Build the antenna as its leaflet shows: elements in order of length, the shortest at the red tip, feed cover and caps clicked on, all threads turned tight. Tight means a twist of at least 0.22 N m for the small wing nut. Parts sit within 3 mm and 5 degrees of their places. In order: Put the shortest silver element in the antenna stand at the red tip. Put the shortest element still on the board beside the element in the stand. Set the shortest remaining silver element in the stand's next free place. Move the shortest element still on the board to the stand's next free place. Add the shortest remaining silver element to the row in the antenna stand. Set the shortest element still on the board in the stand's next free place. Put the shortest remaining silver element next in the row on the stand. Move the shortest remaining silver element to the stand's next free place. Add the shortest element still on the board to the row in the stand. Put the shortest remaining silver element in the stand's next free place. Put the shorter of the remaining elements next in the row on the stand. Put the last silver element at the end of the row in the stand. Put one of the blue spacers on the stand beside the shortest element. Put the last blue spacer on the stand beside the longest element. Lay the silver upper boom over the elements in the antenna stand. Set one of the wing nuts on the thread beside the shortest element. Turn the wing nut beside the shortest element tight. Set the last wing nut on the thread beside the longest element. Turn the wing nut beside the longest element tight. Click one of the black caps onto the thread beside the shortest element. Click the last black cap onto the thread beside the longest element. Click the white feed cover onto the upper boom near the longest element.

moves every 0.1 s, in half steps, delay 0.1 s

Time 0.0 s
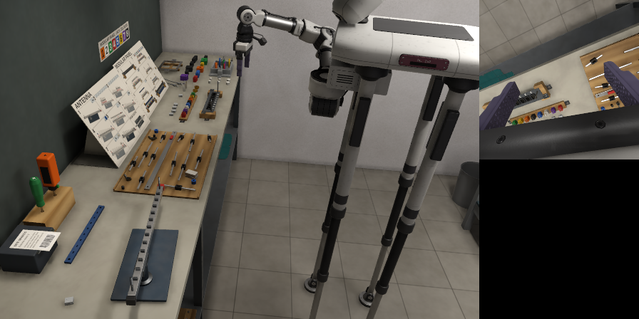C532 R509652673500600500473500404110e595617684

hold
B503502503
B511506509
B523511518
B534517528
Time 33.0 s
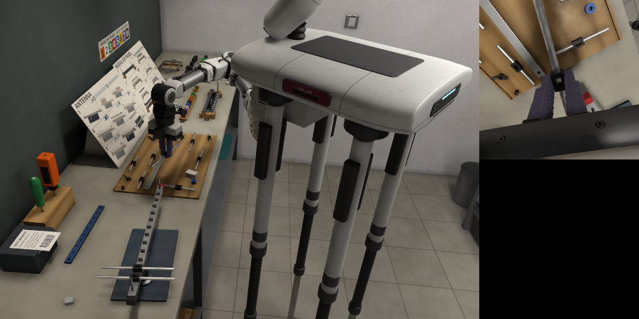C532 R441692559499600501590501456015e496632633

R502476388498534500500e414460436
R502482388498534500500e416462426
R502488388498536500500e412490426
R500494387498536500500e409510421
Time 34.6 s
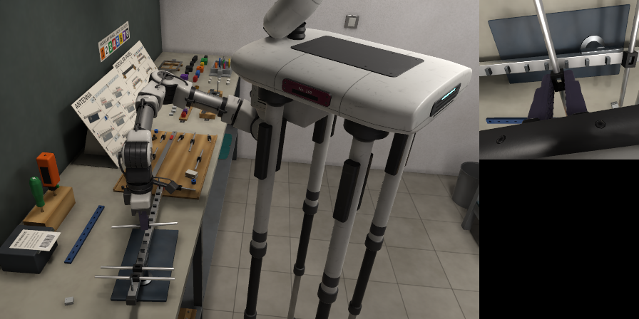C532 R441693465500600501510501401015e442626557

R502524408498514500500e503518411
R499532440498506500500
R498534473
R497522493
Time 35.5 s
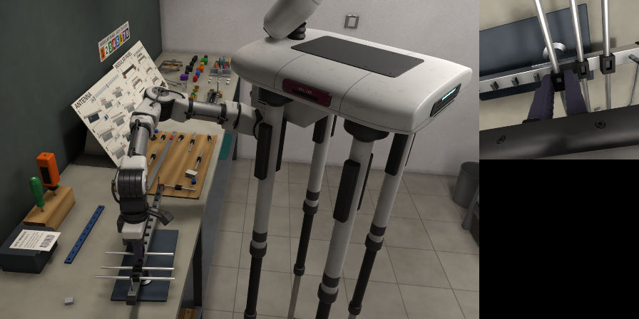C532 R441701448500600500501500400015e442631538

R498516500
R500518500
R502522500
R500520500
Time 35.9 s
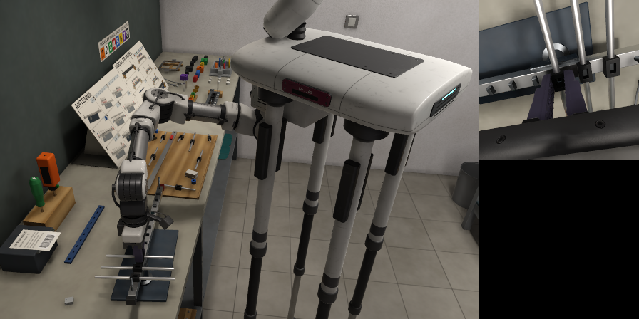C532 R440704448500600500500500400015e441633537

R500514500
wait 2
R500506502500500500510
R500506502500500500507
hold
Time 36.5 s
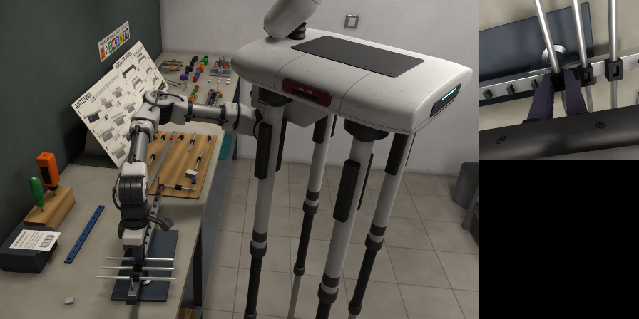C532 R440706448500600500500500400015e441634537

R500504500
R500488500
R500470502e503480505
R501456523500498500500e503468525
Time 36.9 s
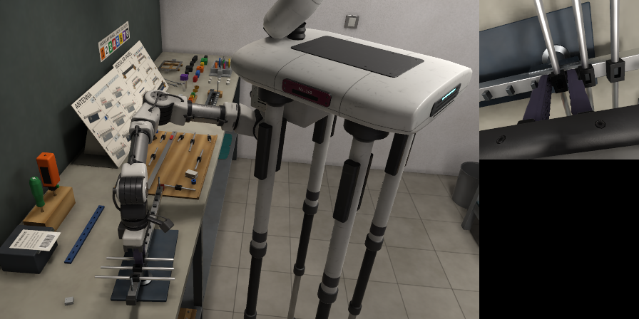C532 R440706448500600500500500400022e441635538

R504450556
R504454587500492500504
R506464604500484500500
R506472612500478500500e511476611
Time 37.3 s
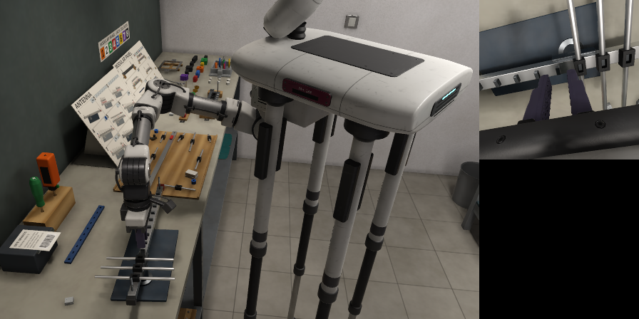C532 R441697458500600500503500400022e441628548

R508474614502476500500e518478614
R507474616502474500500e524484614
R507476616502472498500e530492615
R507480616500472498500e538496615
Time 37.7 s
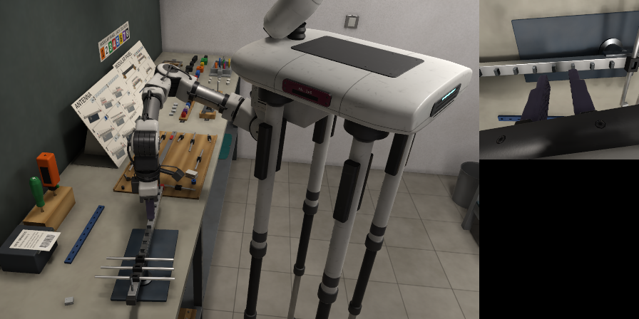C532 R443691482499600500519500402026e445624572

R507484616500472498500
R507488618502472500500
R507492618502472500500
R505496618502472500500e569518607
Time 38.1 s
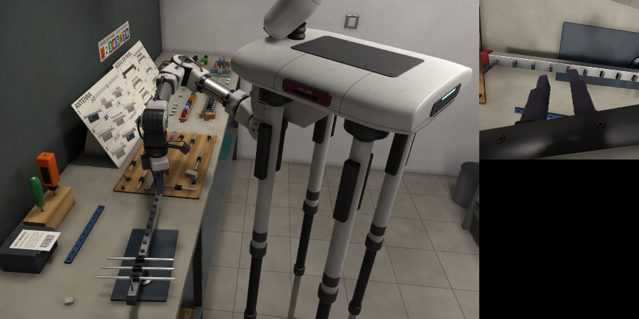C532 R445687506499600500539500408026e455625596

R505500618500472498500e578522603
R507506616500472498500e585528598
R507510616502472500500
R507514616502472500500
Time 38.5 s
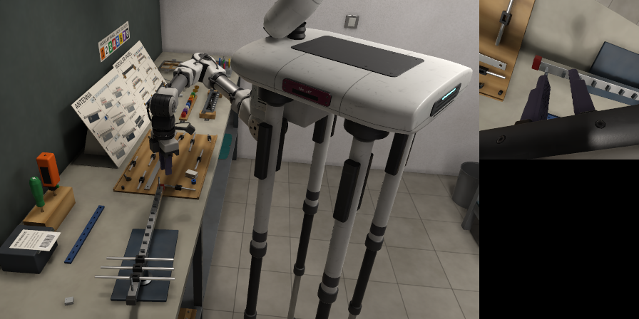C532 R447687530500600499556500417026e471630618

R506516616502474500500
R506520616502474500500e605542564
R506522616502472500500e609538554
R508522614502472500500e609540544
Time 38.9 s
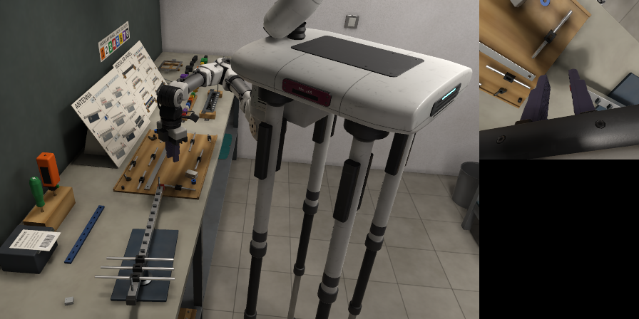C532 R449690554499600500571500430026e493639633

R508522614502472500500e607536534
R506524614502472500500e601536524
R506524616500472498500e597530517
R506522616500472500500
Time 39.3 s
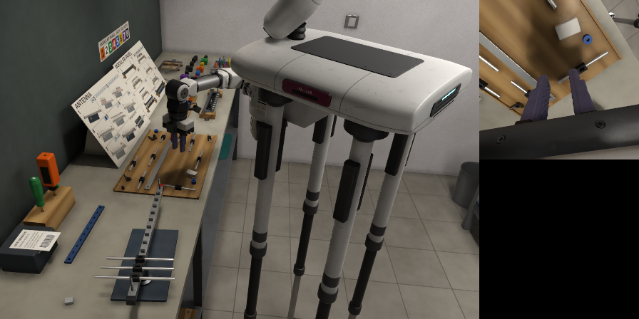C532 R451695578499600500584500446026e516647641

R508522614502472500500
R508522614502472500500
R506524616502472500500
R506524616502472500500e552512495
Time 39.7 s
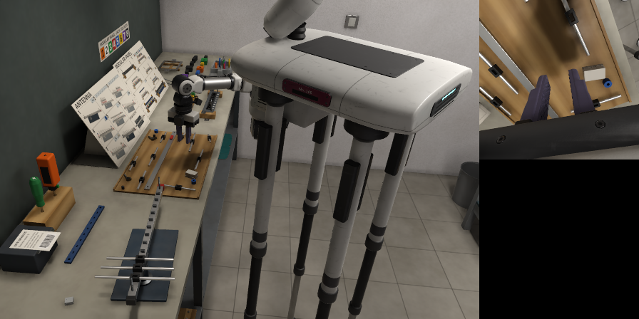C532 R453700602500600499593500463026e533653642

R506522614502472500500e546504494
R506522614502474500500
R506526614502474500500
R506540604502478500500
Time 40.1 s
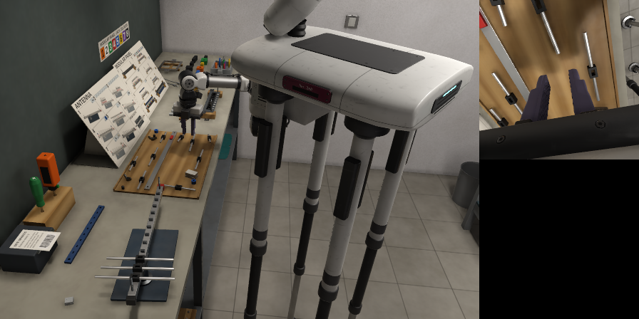C532 R455705626500600499598500482026e543656641

R504554585502486500500
R502562558502492500500
R500556529
R498536508e502512500
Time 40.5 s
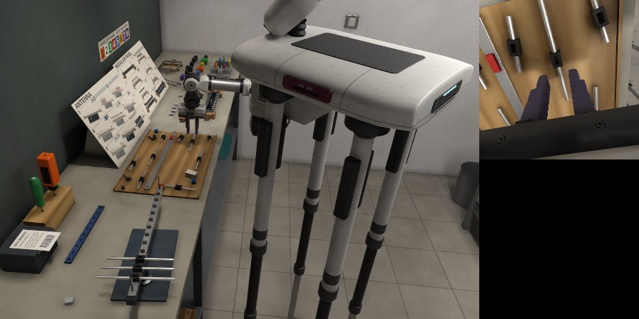C532 R456715644500600500600500493026e546661639

R498516500
hold
hold
hold
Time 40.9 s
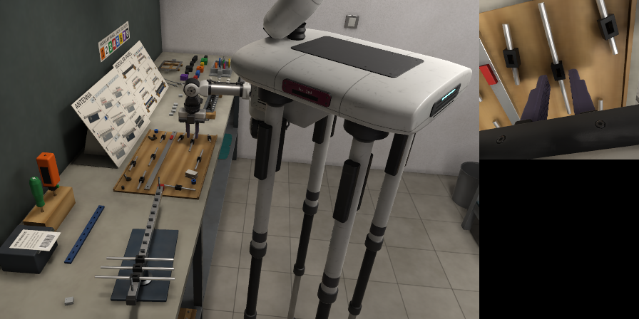C532 R456720645500600500600500494026e546663640

R500516500
R500528500
R500534500
R498530502
